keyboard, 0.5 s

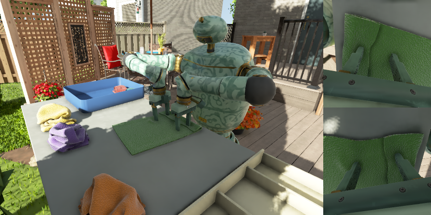R 5 414 866, 11 99 -4, 70 -5 71, 73. L 103 414 761, 3 100 7, -78 6 -63, 56. Base. Camera 1232, 0 39 92, 100 -1 0

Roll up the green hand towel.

R> d2 z6 L> d2 w2 z5
